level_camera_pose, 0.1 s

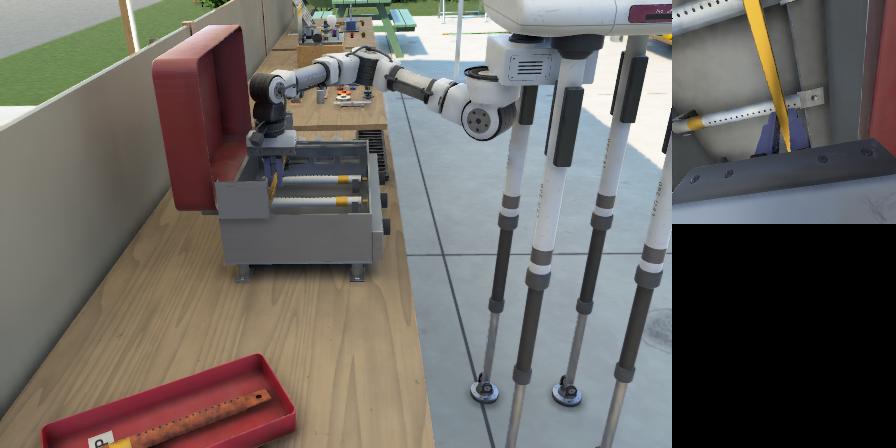R -163 532 1280, 0 100 -1, -100 0 4, 13. Base. Camera 674, -1 45 89, 100 3 0
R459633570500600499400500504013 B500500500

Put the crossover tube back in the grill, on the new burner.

R459635570499600499400499504000
